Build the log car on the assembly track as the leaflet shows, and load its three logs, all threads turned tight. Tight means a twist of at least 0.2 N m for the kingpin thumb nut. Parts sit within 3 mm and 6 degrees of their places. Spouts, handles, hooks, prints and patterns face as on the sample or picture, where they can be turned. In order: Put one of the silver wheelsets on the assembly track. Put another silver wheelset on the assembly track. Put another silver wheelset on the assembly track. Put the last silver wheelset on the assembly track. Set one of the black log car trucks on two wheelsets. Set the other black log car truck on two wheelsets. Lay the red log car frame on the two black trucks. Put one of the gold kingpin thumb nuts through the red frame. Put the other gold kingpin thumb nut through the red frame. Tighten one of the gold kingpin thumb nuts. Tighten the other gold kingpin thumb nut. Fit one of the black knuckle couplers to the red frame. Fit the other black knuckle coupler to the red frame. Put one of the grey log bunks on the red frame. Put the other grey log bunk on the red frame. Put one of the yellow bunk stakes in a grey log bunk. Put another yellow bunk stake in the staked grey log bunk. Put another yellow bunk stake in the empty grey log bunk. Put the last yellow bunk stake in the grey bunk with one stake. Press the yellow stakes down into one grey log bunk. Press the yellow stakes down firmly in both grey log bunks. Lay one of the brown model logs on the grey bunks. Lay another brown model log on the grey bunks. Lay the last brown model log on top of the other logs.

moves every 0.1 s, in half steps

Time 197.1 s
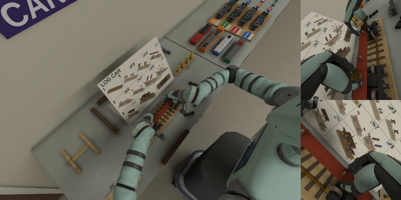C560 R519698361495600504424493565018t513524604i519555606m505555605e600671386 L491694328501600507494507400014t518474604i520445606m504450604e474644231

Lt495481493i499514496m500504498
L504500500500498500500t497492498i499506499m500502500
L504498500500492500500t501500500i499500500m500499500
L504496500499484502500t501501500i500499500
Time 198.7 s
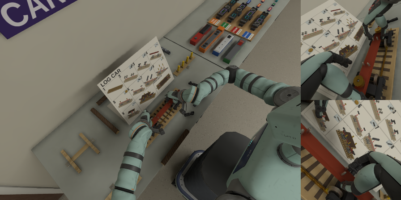C560 R519698360495600504424493565018t513524604i519555606m505555605e600671386 L491690328522597510519505402081t513510603i520413605m505411606e474643229

L504498502
Rt504528488m499488495
L502498501
hold
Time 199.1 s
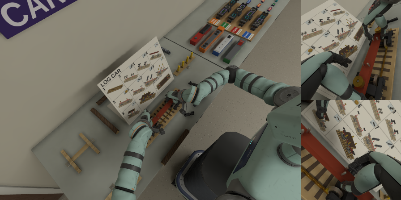C560 R519698360495600504424493565018t512524604i519555606m505555605e600671386 L491690329522597510519505402081t513510603i520411604m505410606e474643229

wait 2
Li498500500m500510500
Li496500500m499532492
Li494500500m499547473
Li494500500m500540461
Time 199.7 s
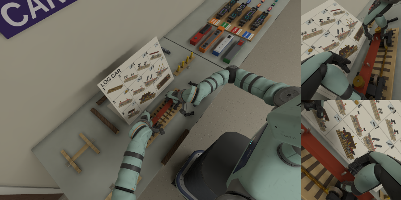C560 R519698360495600504424493565018t512524604i519555606m505555605e599671386 L491690329522597510519505402071t513510603i516411604m504442597e474643229

Lm501521466
Lm500506485
Lm501502494
Lm500501497
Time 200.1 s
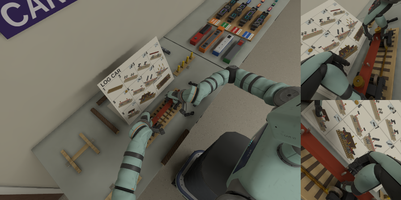C560 R519698360495600504424493565018t512524604i519555606m505555605e599671386 L491690329522597510519505402060t513510603i513413604m505463566e474643229

hold
Lm500500498
hold
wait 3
L503500499502492496500t500493501i500502501
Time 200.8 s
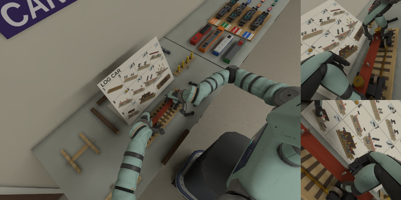C560 R519698360495600504424493565018t512524604i519555606m505555605e599671386 L491690329522597510520506402059t513510603i513413604m505463562e474643229

L504502497504484493500t500488501i500508501
L502502496503480490500t500484501i500512501
L502500496503478490500t500487500i500512500
L501498498504474488500t500487500i500510500
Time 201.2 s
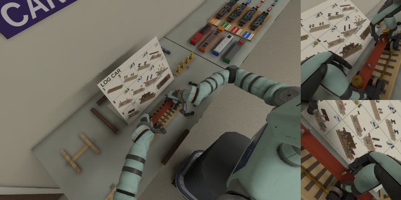C560 R519698360495600504424493565018t512524604i519555606m505555605e600671386 L492691328527595516533506406039t513495604i513425606m505463562e475645227

L501500498505472487500t500493500i500511500
L501502498507470488500t500493500i500510500
L501502498507468488500i500504500
L501502498509468487500i500503500
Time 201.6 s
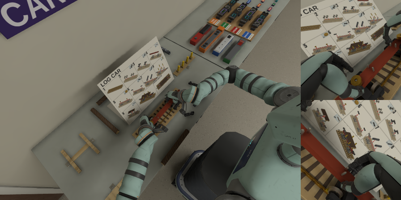C560 R519698360495600504424493565018t512524604i519555606m505555605e600671386 L492691328531591526555506416024t513486604i513435606m505463562e475648224

L501502498509466487500t500501500
L501502498511466488500t501495500i501509499m500500499
L504504497513466489500t500499500i500501500m500500501
L504504497513464489500m500500501
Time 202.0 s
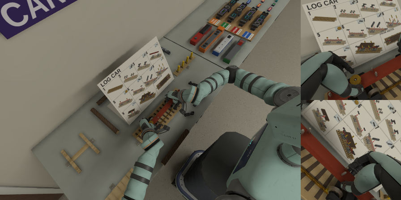C560 R519698360495600504424493565018t512524604i519555606m505555605e600671386 L492692328530584544577505436019t513484604i513440605m505464562e477655222

L504504497513464489500
L504504497515464490500
L504504497514466491500
L505504498513466493500m500500499
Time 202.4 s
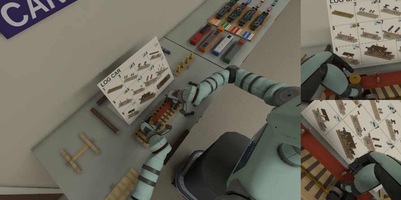C560 R519698360495600504424493565018t512524604i519555606m505555605e599671386 L492693328523577560591504460021t513484604i513437606m505464563e480664222

L505504498514468494500
L504504497514470494500e519540512
L503502499514470496500
L504500500513474498500e528556515
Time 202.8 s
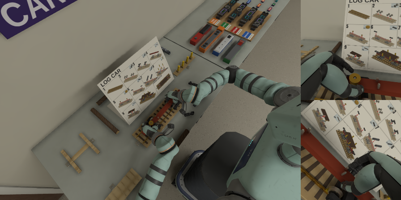C560 R519698360495600504424493565018t512524604i519555606m505555605e600671386 L492694328510569571598504482021t513485604i513437606m505464562e484674224

L504500500512476499500t500497500i500504500e538568513
L504502500509478500500t500492500i500509500e545566513
L504500500507482499500t500488500i501512500e544558512
L503500499504490500500t500489500i500507500e532540508
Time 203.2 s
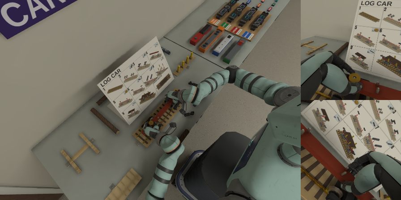C560 R519698360495600504424493565018t512524604i519555606m505555605e600671386 L492694328500564576600503497010t513477605i513444606m505464562e493687226

L503500499502498501500t500501500i500503499e518522500
Rt503527489i499483494m500487495 L500500500500512500500t500490497i502515495m500500499e501498485
L497502501500526500500t501478491i504526489m500500497
L497500501500532500500t502469486i506532484
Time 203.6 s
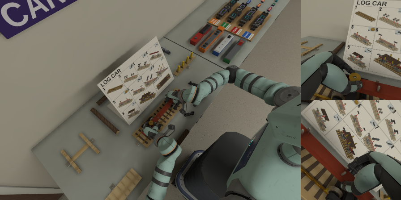C560 R519698361495600504424493565018t512524604i521554606m505555605e600671386 L492695328507564576599503488009t515476605i514446606m505464561e493688223

L500498500500534500500i505531484m500500497
L500498500500534500500t501469486i506533483m500500497
L497498496500532500500t501471486
L496496495500532500500m500500497
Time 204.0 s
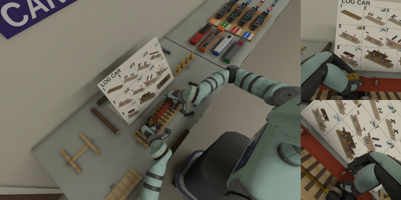C560 R519698361495600504424493565018t513524604i521554606m505555605e599671386 L492695329527564572592504462006t515474604i513448605m505463557e488678216

L496496495500532500500i506530484
L497498496500534500500t500473487m500500498
L498498495500532500500t499474488i506528485m500500498
L497496494500520500500t498475489i506528486
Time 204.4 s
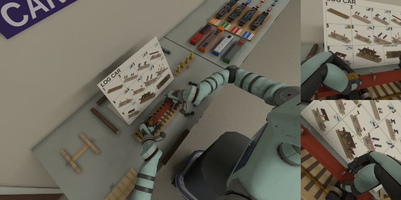C560 R519698361495600504424493565018t513524604i521554606m505555605e599671386 L492695329542564564581504442005t517474604i513448605m505463554e483668214

Lt497476489i505528486m500499498
Lt497476490i505527487
hold
L501498498500500500500t496477490
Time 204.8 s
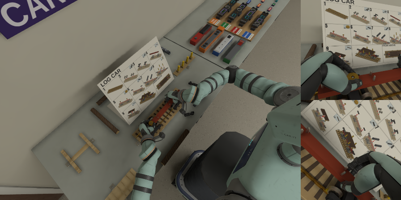C560 R519698361495600504424493565018t513524604i521554606m505555605e599671386 L492695329543564564581504441006t517474604i514448605m505462553e483667213

hold
hold
hold
Rt504528489 L501498498500500500500
hold
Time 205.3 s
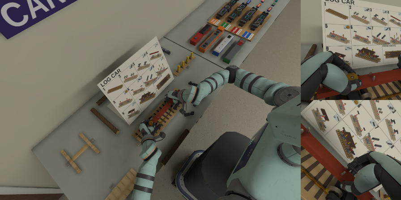C560 R519698361495600504424493565018t513524604i521554606m505555605e599671386 L492695329542564564581505442005t515474604i514449605m505462553e483668214

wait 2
Lt498478492i504525488
Lt498489497i501513496
Lt500501500i500499500
L499498497t500501500
Lt500501500i501499500
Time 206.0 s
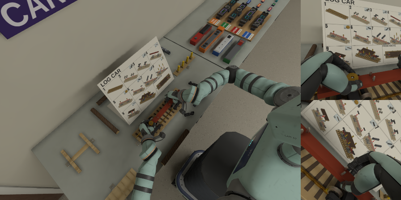C560 R519698361495600504424493565018t513524604i521554606m505555605e599671386 L492695329542564564581505442009t516476604i514446606m505462553e483668214

Lt499501500i500499500
Lt499503500i500498500
Lt498510500i500490500m500501504
Lt497513500i499489500m500500505
Lt498508500m500500505
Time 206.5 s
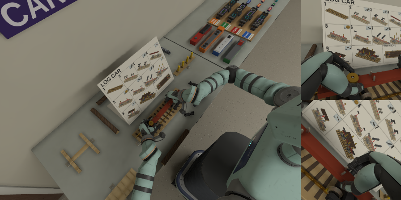C560 R519698361495600504424493565018t513524604i521554606m505555605e599671386 L492695329542564564581504442021t514484604i513438606m505463556e483667214

Lm500500505
Lm500500504
Lm500501504
L501490498498502499500m500500502
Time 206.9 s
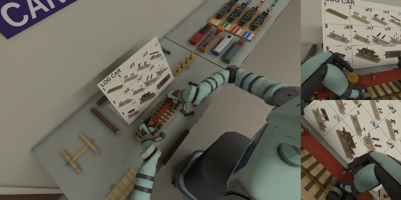C560 R519698361495600504424493565018t513524604i521554606m505555605e600671386 L492695329543564564581504442026t513487604i513434606m505463561e483667214

L498476495
L498476495
hold
hold
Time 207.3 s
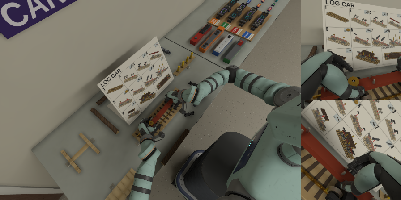C560 R519698361495600504424493565018t513524604i521554606m505555605e600671386 L492692328543564563581504441026t513487604i513434606m505463562e482664213

L501498498500498500500i500502499
L502500496500486500500t500497500i501504499
L503500495500474500500t500492500i501508499m500500499
L505502496500470500500t500498500i500501500m500501500
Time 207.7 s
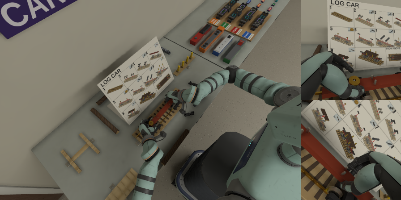C560 R519698361495600504424493565018t513524604i521554606m505555605e600671386 L491692328537564567586503450021t513485604i513438605m505463562e484669213

L505502498500468500500i499498500m500500501
L504502500500468500500m500500501
L504504500500468500500
Rt505528488i496483493m499488495 L505504498500468500500e523544530
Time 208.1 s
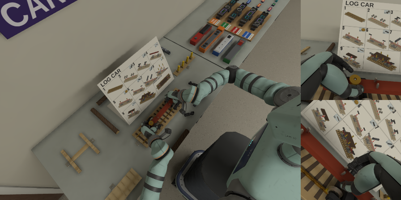C560 R519698361495600504424493565018t513524604i521554606m505555605e599671386 L491693328520564574596503472022t513485604i512437605m505463563e489680217

L507504499500468500500t499498500i500502500
L506502501500470500500t499492500i500508500
L504502500500472500500t500488500i501511500e539552538
L504502500499482502500t500489500i500511500
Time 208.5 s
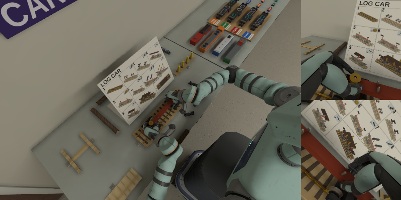C560 R519698361495600504424493565018t513524604i519554605m505555605e599671386 L492694327503564577600503494013t512478604i513443605m505463563e495690224

L502500501t501497500i501503500
L500500500500512500500t501487495i502513495m500500498e496492486
L497500501500526500500t503475489i505524489m500500497
L496500500500532500500t503470486i505529486
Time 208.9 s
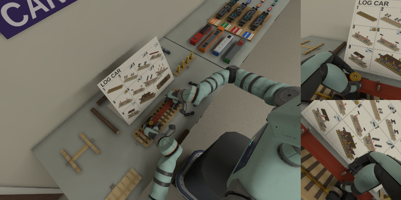C560 R519698361495600504424493565018t513524604i519554605m505555605e599671386 L492694328508564576599503488009t513476604i513446604m505463561e495689222

L497498501500532500500m500500497
L498498499500532500500t502470486m500500497
L497498501500532500500
L499496502500532500500i505528487m500500497
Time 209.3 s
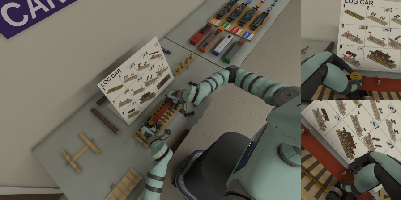C560 R519698361495600504424493565018t513524604i519554605m505555605e600671386 L491695328525564572593503465008t516476604i513446604m506463558e489679215

L499496502500534500500
L501498503500534500500
L502498501501532498500t498469486m500500498
L504496502501520498500
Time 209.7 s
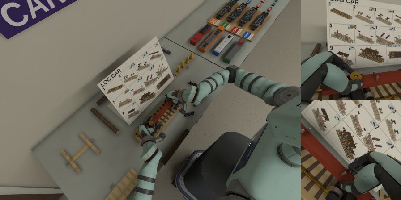C560 R519698361495600504424493565018t512524604i519554605m505555605e600671386 L491695328542564564582503443008t517476604i513446604m506463555e484669212

L504496502498508499500
Lt498469485m500499498
hold
hold
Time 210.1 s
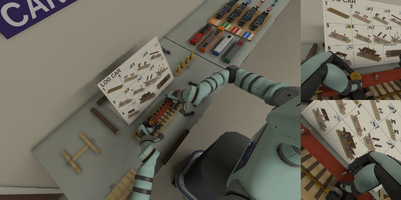C560 R519698361495600504424493565018t512524604i519554605m505555605e600671386 L491695328544564563581503441009t516476604i513446604m506462553e483667213

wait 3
Rt504528488 Lt497469485
hold
Lt498476491i504522491
Lt499491498i501508498
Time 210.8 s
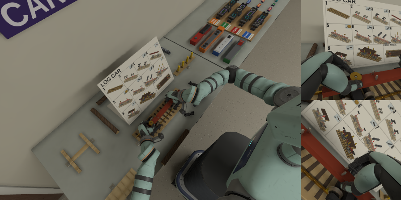C560 R519698361495600504424493565018t512524604i519554605m505555605e600671386 L491695328544564563581503441009t516476604i513446604m506462553e483667213

Lt500501500i500499500
Lt500501500
Lt500501499i500498500
Lt500502500i500499500
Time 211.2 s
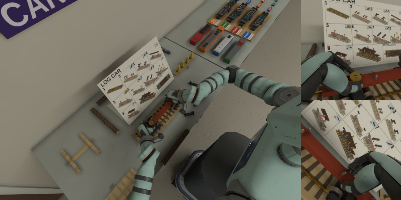C560 R519698361495600504424493565018t512524604i519554605m505555605e600671386 L491695328544564563580503441013t516478604i512443604m506462553e483667213

Lt499507499i500495500m500500502
Lt498508500i500491501m500501505
Lt498506500i501491501m500502506
Lt498502500i500496500m500501506
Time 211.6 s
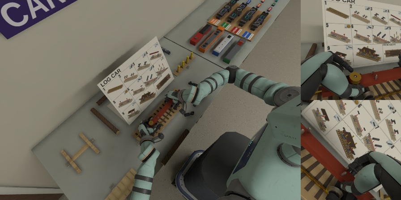C560 R519698361495600504424493565018t512524604i519554605m505555605e599671386 L491695328544564563580503441024t514485604i513435605m506464558e483667213

Li500501500m500500505
hold
hold
L503496499502486501500
